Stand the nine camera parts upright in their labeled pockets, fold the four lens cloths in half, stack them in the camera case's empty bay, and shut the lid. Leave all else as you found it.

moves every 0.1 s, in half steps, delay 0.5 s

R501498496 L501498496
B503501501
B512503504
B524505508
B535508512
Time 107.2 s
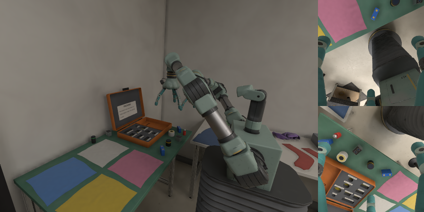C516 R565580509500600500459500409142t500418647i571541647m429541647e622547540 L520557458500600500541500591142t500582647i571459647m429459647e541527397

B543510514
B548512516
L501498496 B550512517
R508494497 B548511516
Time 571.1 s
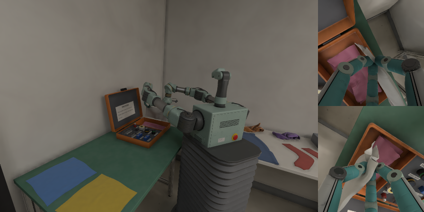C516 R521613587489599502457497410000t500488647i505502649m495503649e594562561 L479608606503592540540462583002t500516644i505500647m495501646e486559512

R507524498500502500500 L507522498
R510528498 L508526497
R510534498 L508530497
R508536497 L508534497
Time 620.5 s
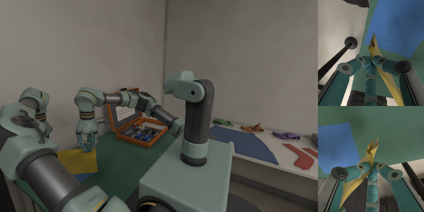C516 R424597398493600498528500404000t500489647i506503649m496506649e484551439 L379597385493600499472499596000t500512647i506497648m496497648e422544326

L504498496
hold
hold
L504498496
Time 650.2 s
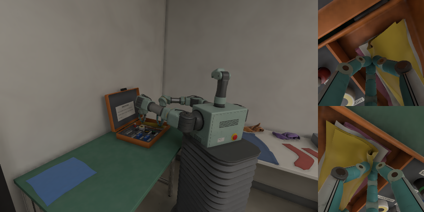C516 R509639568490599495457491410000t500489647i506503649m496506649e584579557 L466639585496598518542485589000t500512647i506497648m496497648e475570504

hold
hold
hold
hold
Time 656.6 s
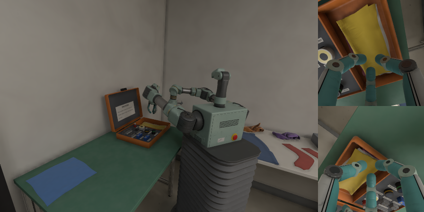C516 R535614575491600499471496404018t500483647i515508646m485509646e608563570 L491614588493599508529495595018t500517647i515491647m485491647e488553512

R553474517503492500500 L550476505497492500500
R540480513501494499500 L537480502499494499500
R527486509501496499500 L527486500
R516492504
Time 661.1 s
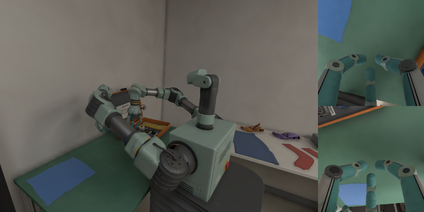C516 R458603473493600497534499406018t500483647i515508646m485509646e532553502 L415603457494600498467500594018t500517647i515491647m485491647e443546394

B496546521
B497539518
B498530514
B499521510
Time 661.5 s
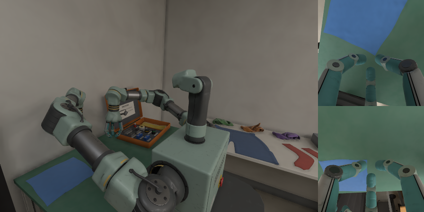C516 R435603440493600497542500409018t500483647i515508646m485509646e506553476 L394603420494600497458500591018t500517647i515491647m485491647e427546361

B499512506
hold
hold
hold
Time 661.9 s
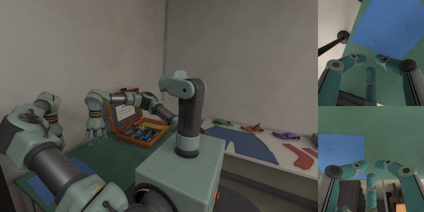C516 R422603417494600496547500412018t500483647i515508646m485509646e489553456 L382603395494600497453500588018t500517647i515491647m485491647e418546336

hold
hold
hold
hold
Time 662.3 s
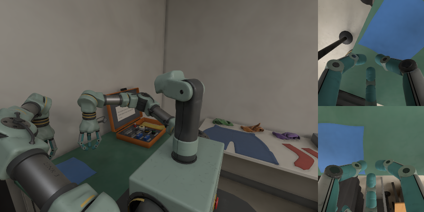C516 R419603412494600496549500413018t500483647i515508646m485509646e484554449 L379603389494600497452500588018t500517647i515491647m485491647e415546328

hold
hold
R499504501500498500500t500505500i496498500m504498500 L501504499500498500500t500494500i495503500m504503500
R495512506500496500500 L500512497500496500500
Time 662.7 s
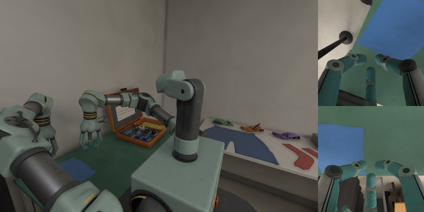C516 R419603412494600496549500413018t500483647i515508646m485509646e483553449 L379603390494600497452500588018t500517647i515491647m485491647e415546328

R489522509501492499500t500505500i496498500m504497500 L497522500501492499500t500494500i495503500m504503500
R482530513501490499500t500505500i496498500m504497500 L494530500501490499500t500493500i495503500m505503500
R478540518501486499500t500505500i496498500m504497500 L493540502501486499500t500494500i495503500m505503500
R474550522500484497500t500505500i496498500m504498500 L492550503501484499500t500495499i495503499m505503499
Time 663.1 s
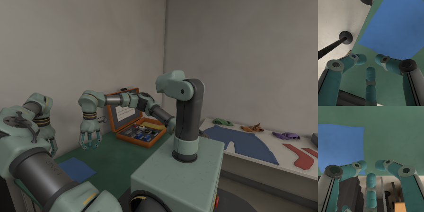C516 R419603412494600496549500413018t500483647i515508646m485509646e483553449 L379603390494600497452500588018t500517647i515491647m485491647e415546328

R467560527500480497500t500505500i496498500m504498500 L489560503501480499500i495503499m505503499
R461568530501478496500i496497500m504497500 L487568505501478496500t500494497i494504497m505503497
R460572531503476497500t500502499i498498499m502498499 L486574503501476496500m505503497
R459574533503476497500t500506497i494496496m506496496 L486576503501476496500i494504496m505503497
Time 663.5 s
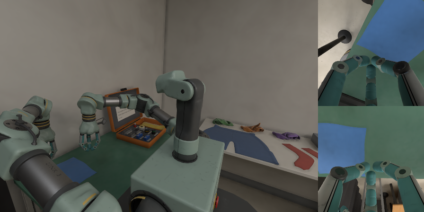C516 R417606414494600496552500415008t500489647i511506646m489506647e482555449 L378606390495600497449500586005t500509647i510494647m490494647e415548329

R459574533501476499500i494496496m506496496 L486574503501474499500
R460574534501476499500 L486574503501474499500
R460574534501476499500 L487574505501474499500
R460572534503476497500 L487574505503476497500
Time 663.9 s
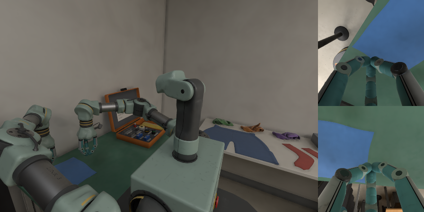C516 R411618419497600496562498422000t500493648i507505648m493505648e479561447 L376618391497600497438501579000t500506647i507496648m493496647e413555331

R463568531503478497500 L489568503503478497500
R467560527503480497500 L490560502501480499500
R472548521501484499500 L492548500501484499500i495503497
R481538515501486499500 L494538500500486500500
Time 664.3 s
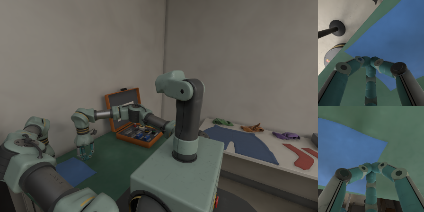C516 R403631425500600496573497431000t500494647i507504647m493504647e474568443 L373631392499600497427501569000t500506647i506496647m493496647e412564334

R488526510501490501500i495497497m505497497 L499528499500490500500
R493520507501492501500 L504518496500494500500
Rt500505497 L508510494
Lt500495497
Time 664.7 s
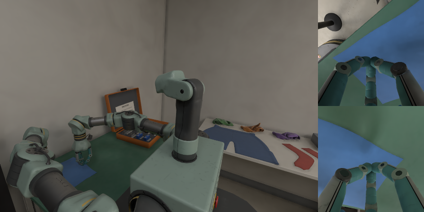C516 R397643431503600497581496441000t500494647i507504647m493504647e467576435 L370643394502600498419502559000t500506647i506496647m493496647e414575339

hold
Li495503497
Rt500504498 Lt500496498
L508496494m504503497
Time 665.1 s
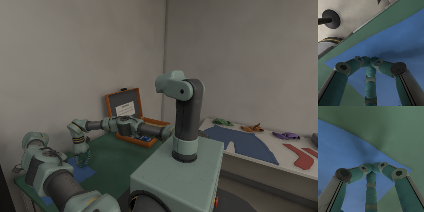C516 R394648433503600498584496446000t500494647i507505647m493505647e463581428 L368648395502600498416503554000t500506647i507495647m493496647e419582346

hold
Lm504502497
Ri495497498
Li496502497
Rm505497498
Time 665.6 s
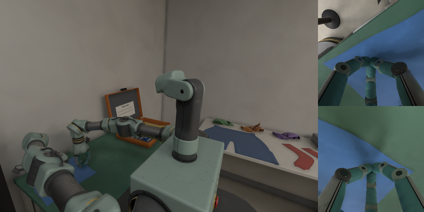C516 R393648433503600498584496447000t500494647i507505647m493505647e462581427 L368648394502600498416503554000t500506647i506495647m493496647e419582347

hold
R508498497
R511498497i496498497
hold
Rm504498497
R507496498
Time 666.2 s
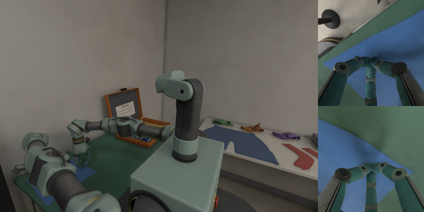C516 R393648433503600498584496447000t500494647i507505647m493505647e462581427 L368648395502600498416503554000t500506647i507495647m493495646e420583348

hold
hold
Lt500501499i502500500m498499501
Lt500506499i503499500m498499500
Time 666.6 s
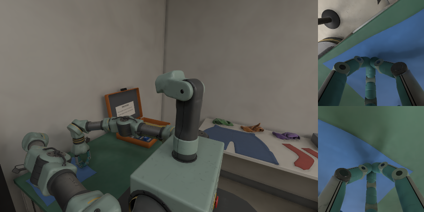C516 R394648433503600498584496447000t500494647i507505647m493505647e463581428 L368648395502600498416503554000t500506647i507495647m493495646e420583348

Lt500506499
Lt500506499i501500500
Lt500506499m500501500
Lt500506499i499501500
Lt500508500
Lt500510501
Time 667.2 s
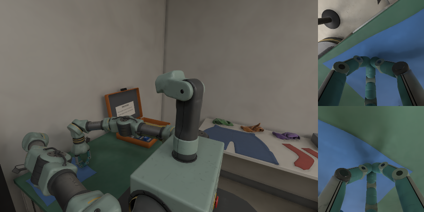C516 R394648433503600498584496447000t500494647i507505647m493505647e463581428 L368648395502600498416503554001t500507646i508495647m492495647e420583348

Lt500511502
Lt500511501
Lt500511501
Lt500511500
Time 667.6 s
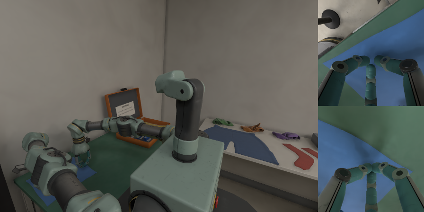C516 R394648433503600498584496447000t500494647i507505647m493505647e463581428 L368648395502600498416503554008t500516645i509494647m491495646e420583348

Lt500511500
Lt500511500
hold
Rt500494499i503501500m497501500
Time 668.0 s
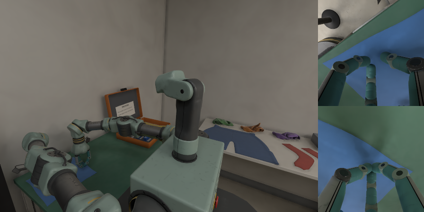C516 R394648433503600498584496447000t500494647i507505647m493505647e463581428 L368648395502600498416503554016t500529646i508495647m491495646e420583348

Ri502501500
Rt500494499m498501500
Rt500494499m499500500
Rt500494499
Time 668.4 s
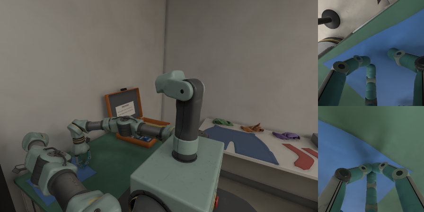C516 R394648433503600498584496447000t500494647i507505647m493505647e463581428 L368648395502600498416503554025t500543647i508495647m491495646e420583348

Rt500492500
Rt500491501i500499500m501499500
Rt500490501
Rt500490501
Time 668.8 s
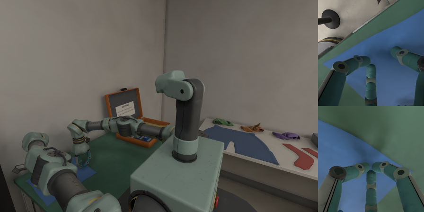C516 R394648433503600498584496447006t500488646i509506647m491506647e463581428 L368648395502600498416503554028t500547647i508495647m491495646e420583348

Rt500489501
Rt500489501
Rt500489500
Rt500489500
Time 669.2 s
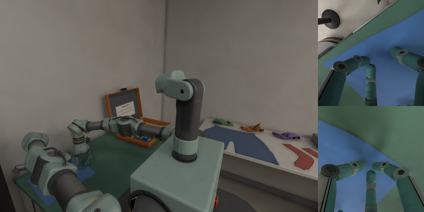C516 R394648433503600498584496447012t500479645i509506647m491505647e463581428 L368648395502600498416503554028t500547647i508495647m491495646e420583348

Rt500491500
hold
hold
L510496490500498500500
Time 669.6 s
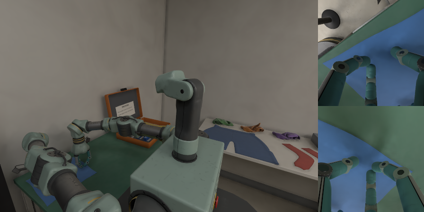C516 R394648433503600498584496447020t500466647i509505647m492505647e463581428 L368648395502600498416503554028t500547647i508495647m491495646e420583348

R505496494 B500500499
R504496493 L509496487 B501500498
R504496490 L508496486 B501500497
R504498490500498500500 L508496483
